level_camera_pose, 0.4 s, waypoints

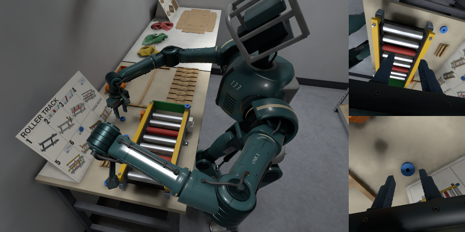R -276 790 827, 0 100 1, -54 1 -84, 45. L -141 580 388, 8 94 34, -98 0 21, 45. Base. Camera 843, 0 70 71, 100 0 0
R431698457500600501446501416045 L465645347508594534402500521045 B500500500

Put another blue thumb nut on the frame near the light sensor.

R431702456500600501437501422045
